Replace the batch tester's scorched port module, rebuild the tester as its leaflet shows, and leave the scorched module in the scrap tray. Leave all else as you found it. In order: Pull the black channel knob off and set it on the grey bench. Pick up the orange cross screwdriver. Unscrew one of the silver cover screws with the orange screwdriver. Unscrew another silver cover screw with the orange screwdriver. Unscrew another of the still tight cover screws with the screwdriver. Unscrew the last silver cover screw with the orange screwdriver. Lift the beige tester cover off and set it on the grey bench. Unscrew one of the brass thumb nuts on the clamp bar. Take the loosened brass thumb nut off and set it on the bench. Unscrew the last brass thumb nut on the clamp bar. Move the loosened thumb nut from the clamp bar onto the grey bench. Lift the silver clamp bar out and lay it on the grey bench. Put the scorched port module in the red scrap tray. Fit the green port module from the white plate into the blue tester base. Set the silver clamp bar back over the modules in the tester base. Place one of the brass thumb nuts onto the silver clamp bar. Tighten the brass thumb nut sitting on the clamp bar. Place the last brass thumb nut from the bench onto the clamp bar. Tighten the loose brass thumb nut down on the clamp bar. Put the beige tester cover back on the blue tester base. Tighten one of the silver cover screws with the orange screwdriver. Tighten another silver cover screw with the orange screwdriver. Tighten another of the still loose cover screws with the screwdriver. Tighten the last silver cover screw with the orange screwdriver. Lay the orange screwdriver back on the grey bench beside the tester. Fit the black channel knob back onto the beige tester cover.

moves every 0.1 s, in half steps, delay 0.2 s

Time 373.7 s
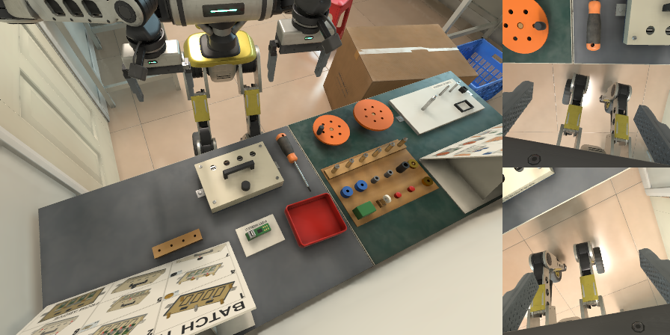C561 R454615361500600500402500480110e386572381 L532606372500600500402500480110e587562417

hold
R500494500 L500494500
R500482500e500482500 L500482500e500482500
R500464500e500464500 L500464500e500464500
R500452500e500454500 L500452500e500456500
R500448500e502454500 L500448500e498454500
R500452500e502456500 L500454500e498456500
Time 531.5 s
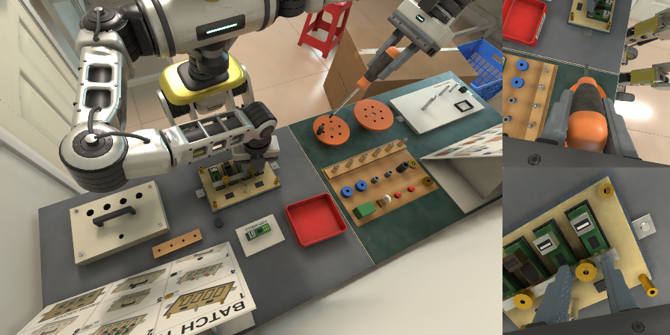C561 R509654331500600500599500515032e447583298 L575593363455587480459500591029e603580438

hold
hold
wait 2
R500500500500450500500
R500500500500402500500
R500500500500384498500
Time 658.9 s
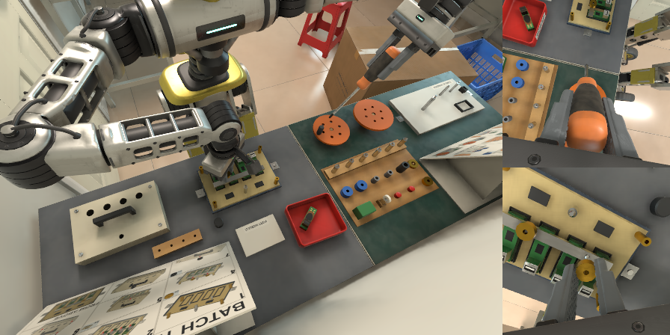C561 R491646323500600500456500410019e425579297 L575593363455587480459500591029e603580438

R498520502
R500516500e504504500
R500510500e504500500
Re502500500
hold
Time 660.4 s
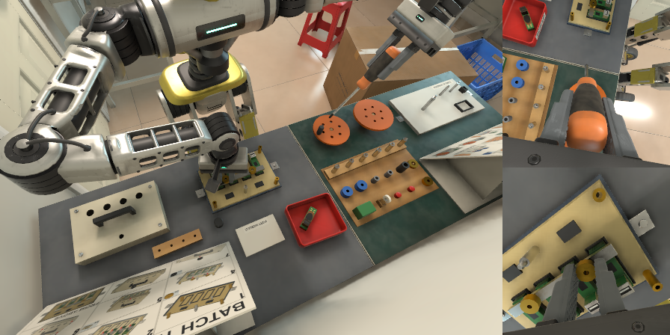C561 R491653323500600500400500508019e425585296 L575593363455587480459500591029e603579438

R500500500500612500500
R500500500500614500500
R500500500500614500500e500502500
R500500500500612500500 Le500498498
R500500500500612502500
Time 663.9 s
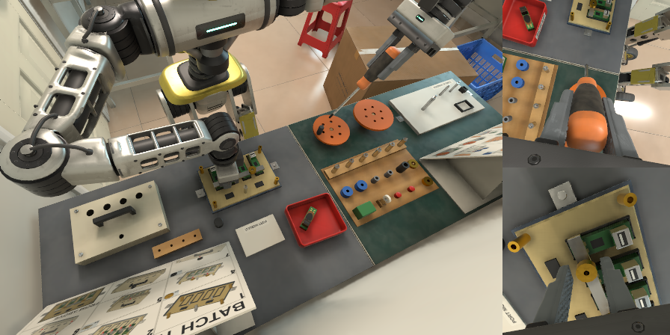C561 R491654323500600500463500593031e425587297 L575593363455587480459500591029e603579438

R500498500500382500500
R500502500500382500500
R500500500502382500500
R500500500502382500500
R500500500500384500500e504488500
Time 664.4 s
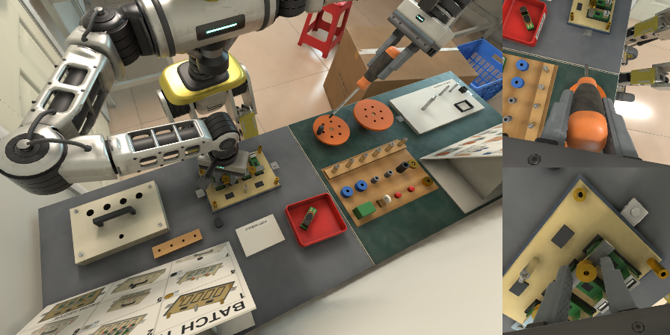C561 R491654323500600500400500508031e425584296 L575593363455587480459500591029e603579438

R500500500500384500500
R500500500500382500500
R500500500500382500500
R500500500500382500500
R500500500500390500469e504488500
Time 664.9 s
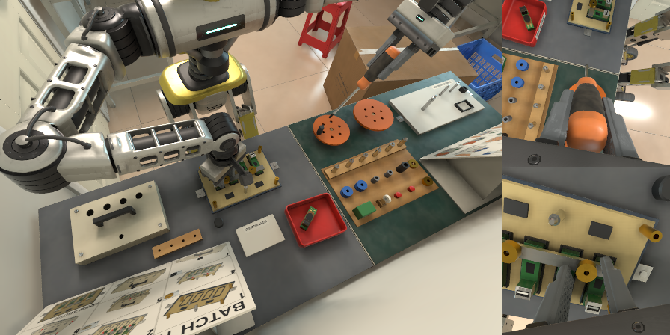C561 R491654323500600500448500415031e426583296 L575593363455587480459500591029e603579438

R500500500500430500500
hold
hold
R500500500500508500500
R500500500500550500500
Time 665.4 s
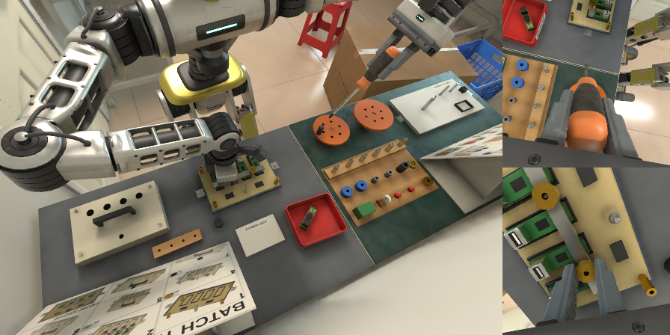C561 R491654323500600500520500402019e426581296 L575593363455587480459500591029e603579438

R500500500500594500500
R500500500500614500500
R500500500500618500500
R500500500500618500500e496504500
R500500500500618500500
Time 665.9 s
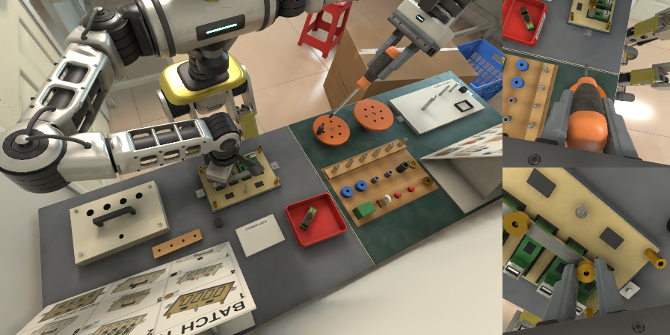C561 R491654323500600500463500407019e426583296 L575593363455587480459500591029e603579438

R500500500500618500500
R500500500500618500500
R500500500500618500500e498502500
R500500500500618500500
R500500500500618500500
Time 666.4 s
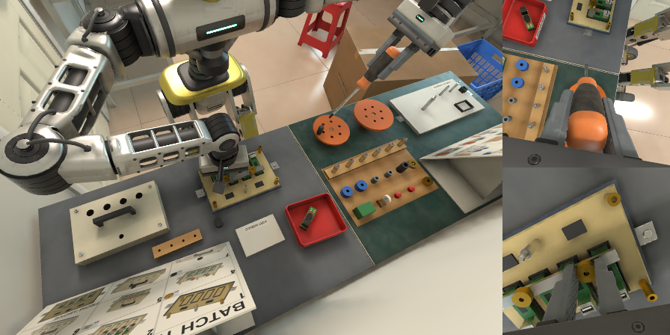C561 R491654323500600500400500492019e425585296 L575593363455587480459500591029e603580438

R500500500500618500500
R500500500500618500500
R500500500500618500500e500502500
R500500500500618502500
R500500500500618502500
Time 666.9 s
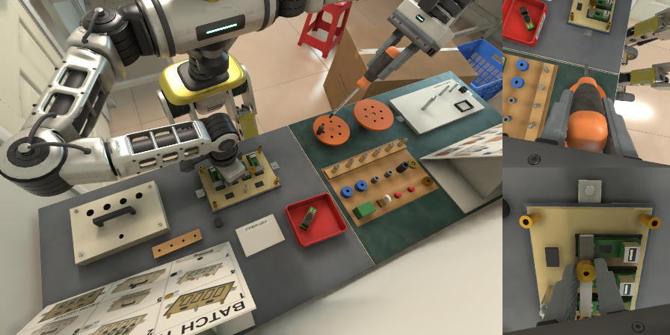C561 R490654323500600500448500585019e424587297 L575593363455587480459500591029e603579438

R500500500500618500500
R500500500500618500500
R500500500500618500500
R500500500500618500500e502506502
R500500498500618500500
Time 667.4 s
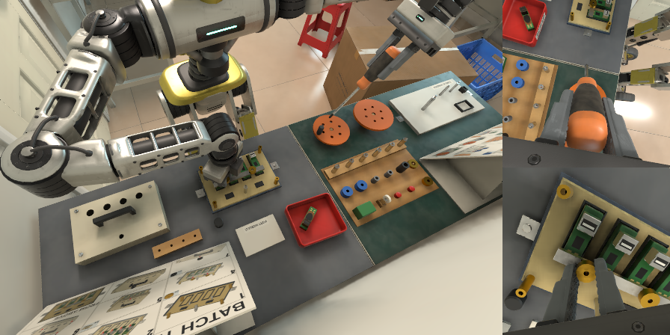C561 R490654323500600500553500585019e424589297 L575593363455587480459500591029e603580438

R500500498500618500500
R500500498500618502500
R500500498500618502500e502506500
R500500498500618500500
R500500498500610500500
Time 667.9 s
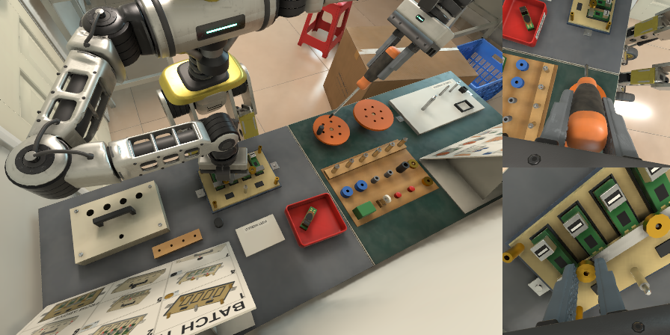C561 R491654323500600500600500490019e424592297 L575593363455587480459500591029e603579438

R500500500500568502500
R500500500500524502500
R500500500500504500500
hold
R500500500500500500512
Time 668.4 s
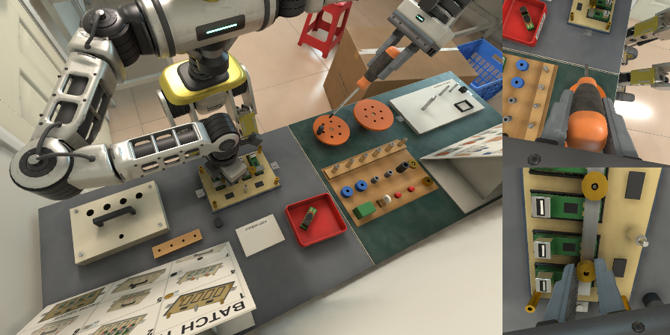C561 R491654323500600500567500425019e423594297 L575593363455587480459500591029e603579438

hold
hold
hold
R500500500500492500500
R500500500500450500500
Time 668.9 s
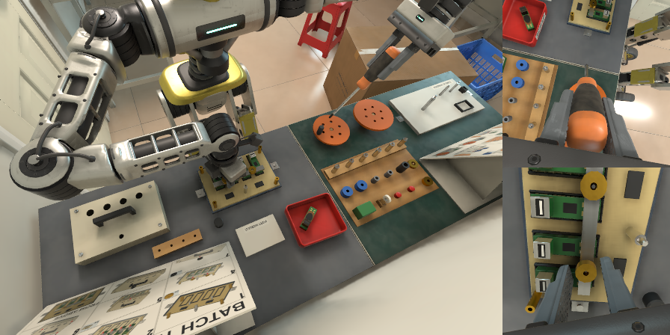C561 R491654323500600500566500425031e423594297 L575593363455587480459500591029e603579438

R500500500500406500500e504486498
R500500500500386500500
R500498500500384500500
R498500500500382500500
R500500500500382500500
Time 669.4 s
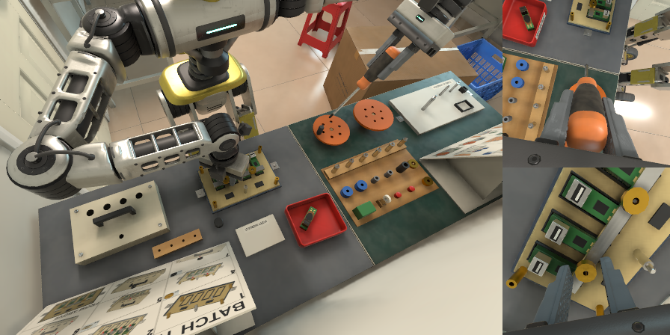C561 R491654323500600500597500474031e424592297 L575593363455587480459500591029e603580438

R500500500500382500500e500488498
R500500500500382500500
R500500500500382500500
R500500500502382498500e500486500
R500500500502382500500
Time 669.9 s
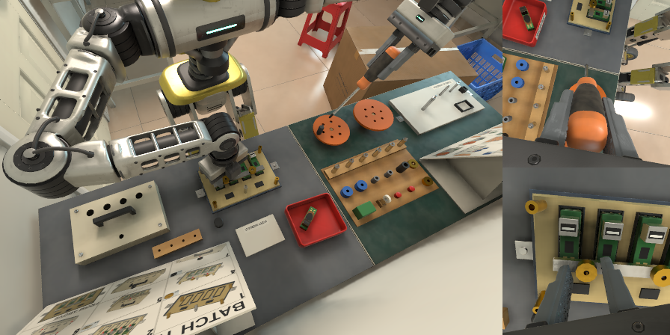C561 R490654323499600500567501575031e424589297 L575593363455587480459500591029e603580438

R500500500500382500500
R500500500500382498500
R500500500500382500500
R500500500500382500500e506490500
R500500500500382500500
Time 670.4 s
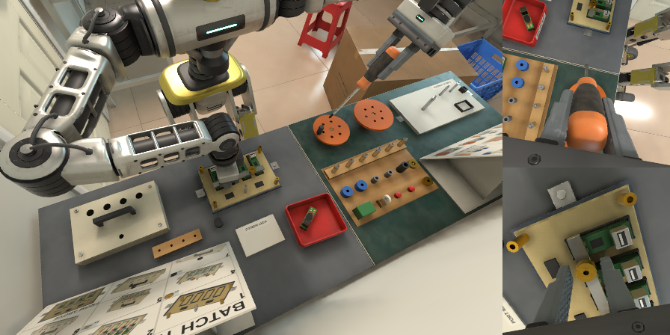C561 R491654323500600500463500593031e424587297 L575593363455587480459500591029e603579438

R500500500500382500500
R500500500500382500500
R500498500500382500500e500488498
R500500500500384500500
R500500500502384500500
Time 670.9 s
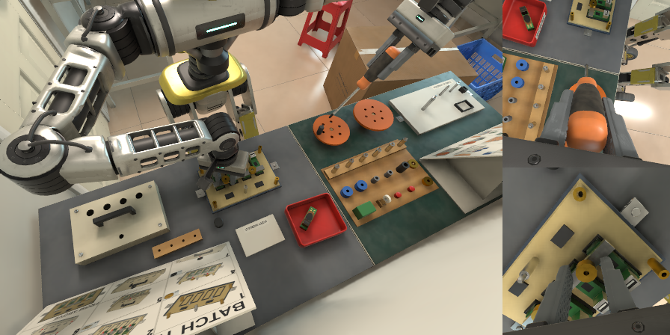C561 R491654323500600500400500508031e425585296 L575593363455587480459500591029e602579438

R500500500502382500500
R500500500500382500500e504488500
R500500500500382500500
R500500500500382500500
R500500500500390500469
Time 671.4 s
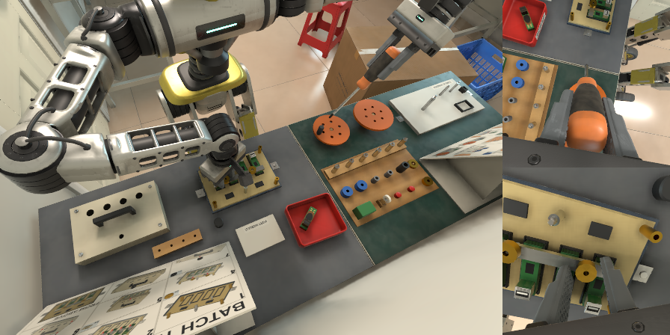C561 R491654323500600500448500415031e426582296 L575593363455587480459500591029e603579438

R500500500500432500500
R500500500500476500500
R500500500500496500500
R500500500500508500500
R500500500500550500500e500498500
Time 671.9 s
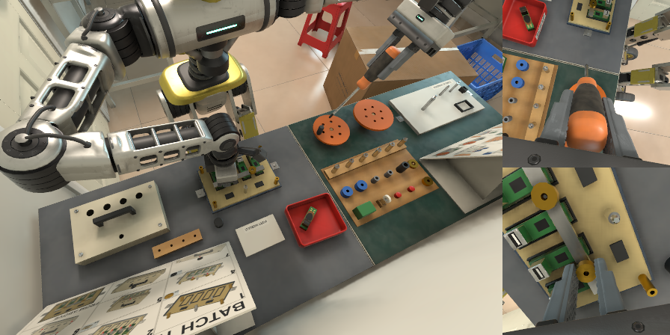C561 R491654323500600500520500402019e426582296 L575593363455587480459500591029e603580438

R500500500500594500500
R500500500500614500500
R500500500500616500500
R500500500500618500500e498502500
R500500500500618500500
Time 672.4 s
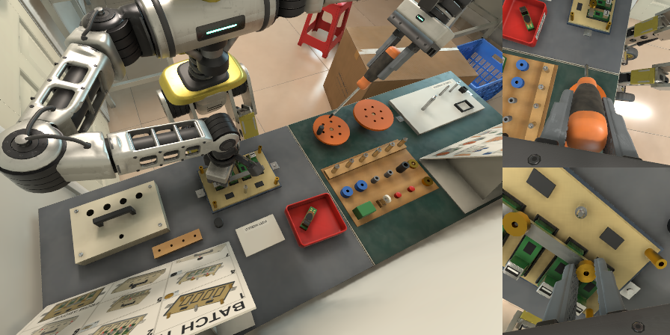C561 R491654323500600500463500407019e426582296 L575593363455587480459500591029e603580438

R500500500500618500500
R500500500500618500500
R500500500500618500500
R500500500500618500500e500502500
R500500500500618500500
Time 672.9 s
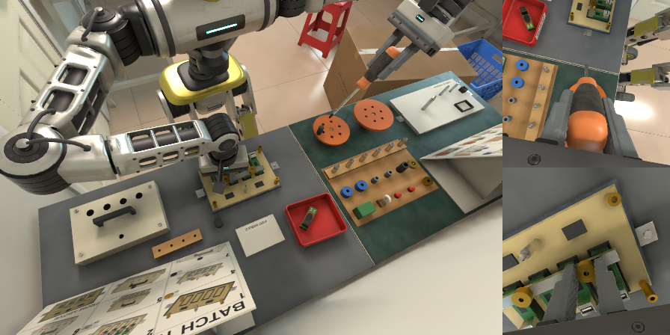C561 R491654323500600500400500491019e425585296 L575593363455587480459500591029e603579438

R500500500500618500500
R500500500500618500500
R500500500500618500500
R500500500500618500500e500504500
R500500500500618500500
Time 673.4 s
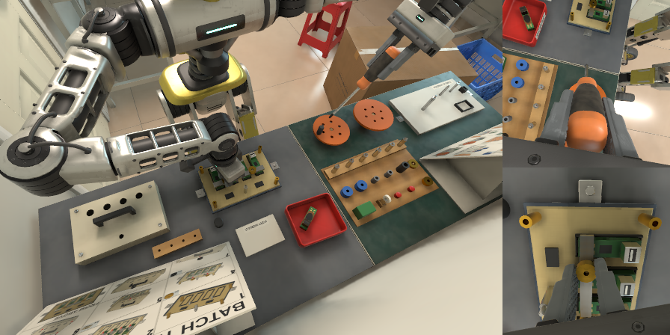C561 R490654323500600500448500585019e424587297 L575593363455587480459500591029e603579438

R500500500500618500500
R500500500500618500500
R500500500500618500500e498504500
R500500500500618500500
R500500500500618500500
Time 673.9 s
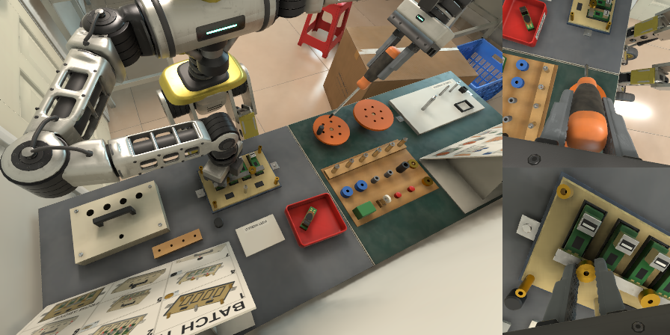C561 R490654323500600500553500585019e424589297 L575593363455587480459500591029e603580438

R500500500500618500500
R500500498500618500500
R500500498500618500500e496504500
R500500498500618500500
R500500500500610500512
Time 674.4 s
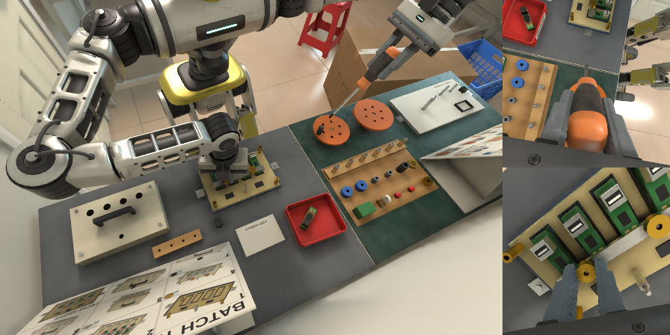C561 R491654323500600500600500491019e424592297 L575593363455587480459500591029e603579438

R500500500500570500500
hold
hold
hold
hold
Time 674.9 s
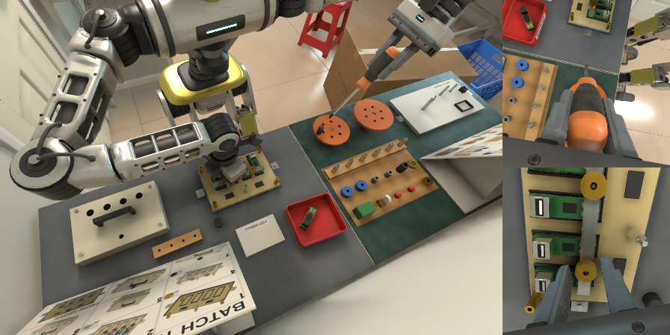C561 R491654323500600500566500425031e424594297 L575593363455587480459500591029e603579438

R500500500500452500500
R500500500500402500500
R500500500500384500500e502486498
R500500500500382500500
R500498500500382500500
R500500500500382500500
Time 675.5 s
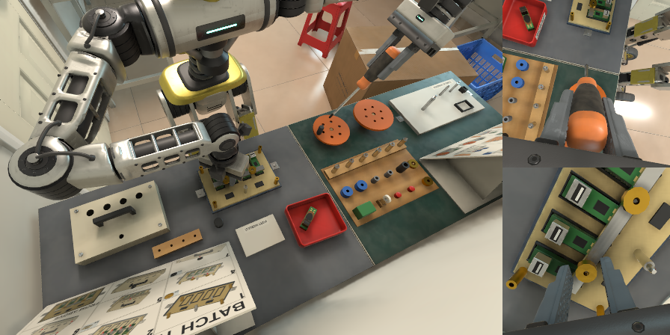C561 R491654323500600500596500473031e424592297 L575593363455587480459500591029e603579438

R500500500500382500500e502484498
R500500500500382500500
R500500500502382500500
R500500500502382500500
R500500500500382500500
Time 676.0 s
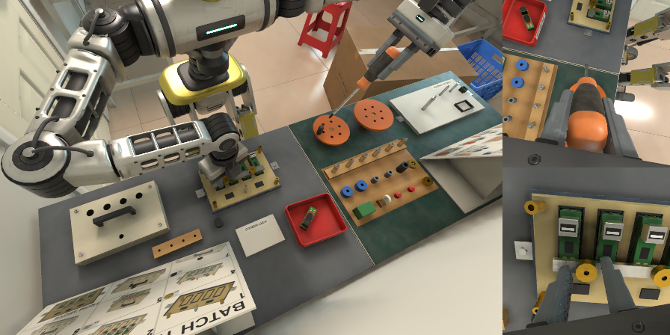C561 R491654323500600499567500574031e424589297 L575593363455587480459500591029e603580438

R500500500500382500500e500488498
R500500500500382500500
R500498500500382498500
R500500500500382500500e500486498
R500500500500382500500
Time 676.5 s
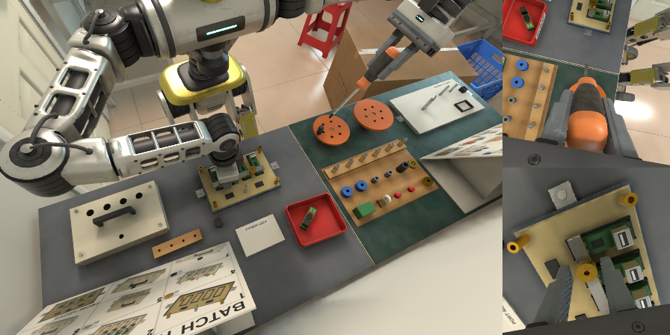C561 R491654323500600500463500593031e425587297 L575593363455587480459500591029e603580438

R502500500502382500500
R500500500500382500500
R500500500500382500500
R500500500500382500500e504490500
R500500500500382500500
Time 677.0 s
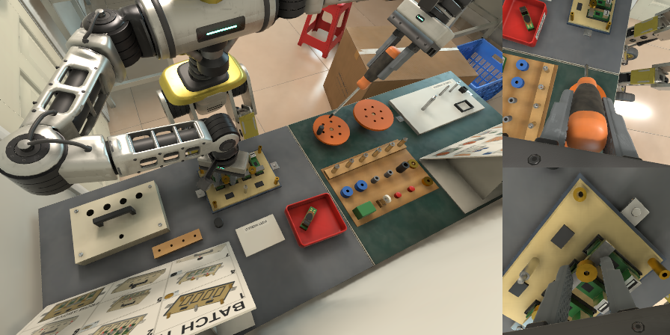C561 R491654323500600500400500508031e425585296 L575593363455587480459500591029e603580438

R500500500500382500500
R500500500500382500500e504490500
R500500500500384500500
R500500500500384500500
R500500500500390500469
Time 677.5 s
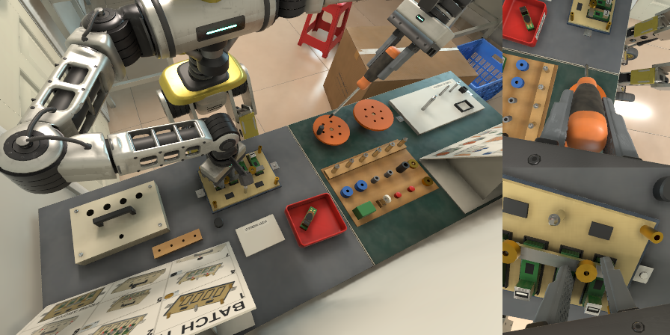C561 R491654323500600500448500414031e426582296 L575593363455587480459500591029e603580438

R500500500500430500500
hold
hold
R500500500500508500500
R500500500500548500500
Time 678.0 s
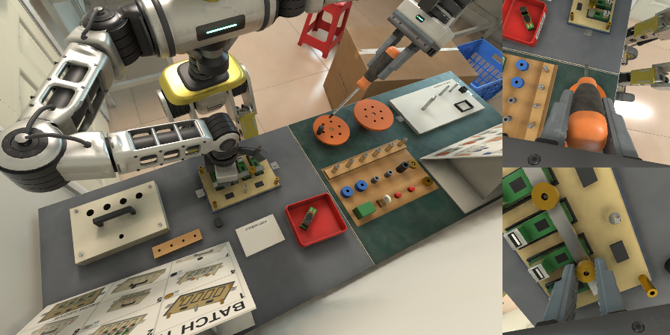C561 R491654323500600500520500402020e426582296 L575593363455587480459500591029e603579438

R500500500500594500500e500500500
R500500500500614500500
R500500500500618500500
R500500500500618500500
R500500500500618500500e498502500
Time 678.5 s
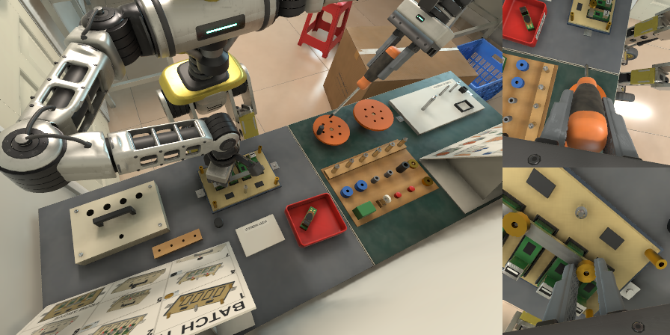C561 R491654323500600500463500407019e426582296 L575593363455587480459500591029e603579438

R500500500500618500500
R500500500500618500500
R500500500500618500500
R500500500500618500500
R500500500500618500500e498504500
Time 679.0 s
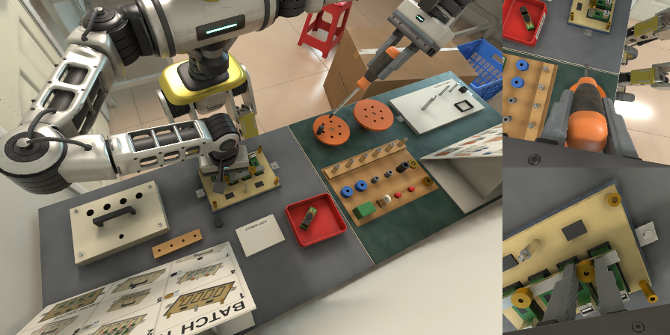C561 R491654323500600500400500492019e425584296 L575593363455587480459500591029e603579438

R500500500500618500500
R500500500500618500500
R500500500500618500500
R500500500500618500500
R502500500500618500500e500504500
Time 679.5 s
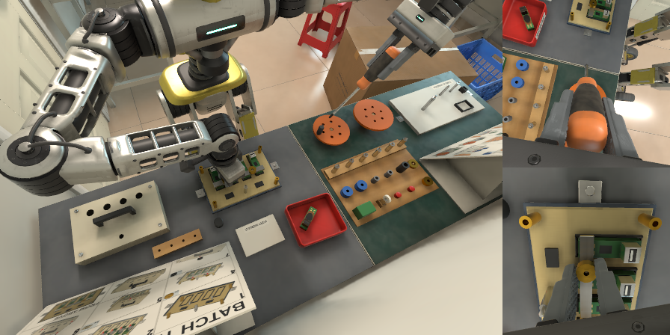C561 R490654323500600500448500585019e424586297 L575593363455587480459500591029e603580438

R502500500500618500500
R502500500500618500500
R500500500500618500500
R500500498500618500500
R500500498500618500500e502506502
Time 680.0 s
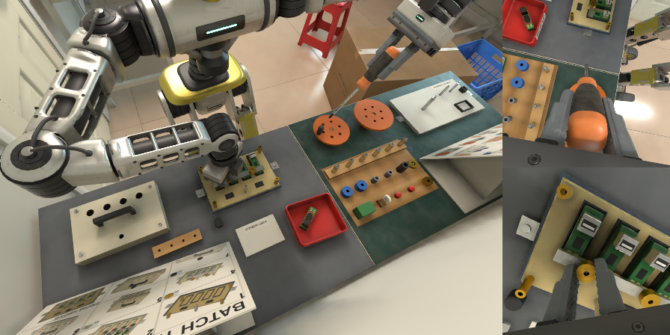C561 R490654323500600500553500585019e424589297 L575593363455587480459500591029e603580438

R500500498500618502500
R500500498500618502500
R500500498500618500500
R500500498498618500500e498506500
R500500498500610502512
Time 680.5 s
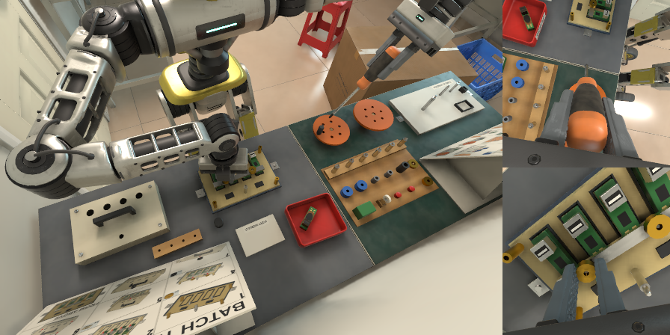C561 R491654323500600500600500491019e424592297 L575593363455587480459500591029e603579438

R500500498500570500500
hold
hold
hold
hold
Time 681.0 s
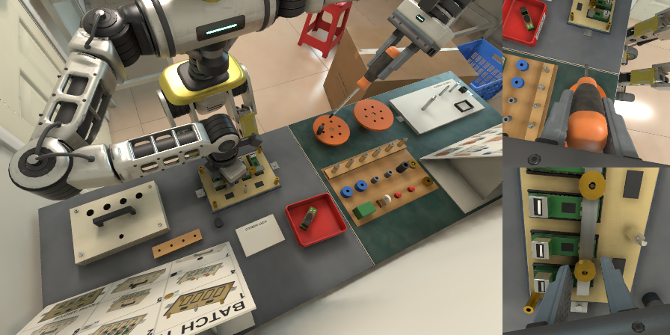C561 R491654323500600500566500425031e423594297 L575593363455587480459500591029e603580438

R500500502500450502500
R500500502500402500500
R500500500500384500500
R498500498500382500500e500484498
R500500500500382500500
R500500500500382500500
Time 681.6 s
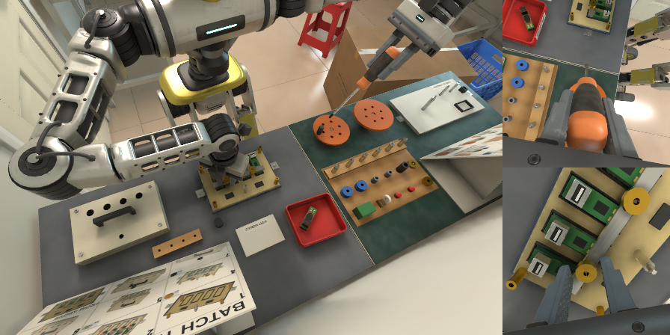C561 R491654323500600500596500474031e424593297 L575593363455587480459500591029e603580438

R500500500500382500500
R500500500500382500500e500486498
R500500500500382500500
R500498500502382500500
R500500502502382500500
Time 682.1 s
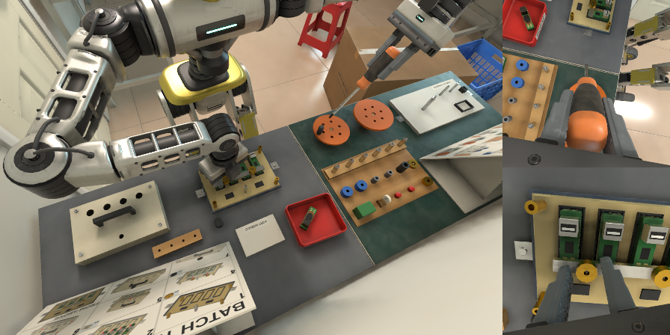C561 R490654323500600500567501575031e424589297 L575593363455587480459500591029e603579438

R500500500500382498500e502486500
R500500500500382498500
R500500500500384500500
R500500500500384500500
R502500500500382500500
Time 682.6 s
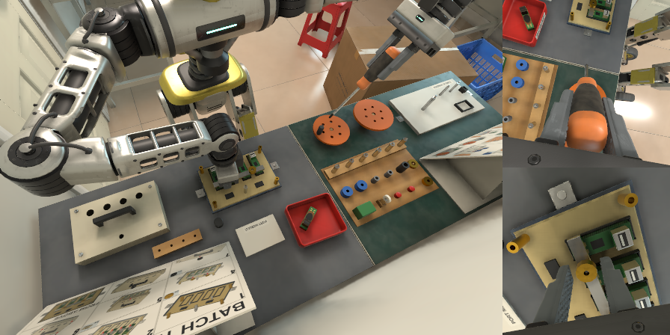C561 R490654323500600500463500593031e425586297 L575593364455587480459500591029e603580438

R500500500500382500500
R500500500500382500500e502488498
R500500500500382500500
R500500500500382500500
R500500500500382500500
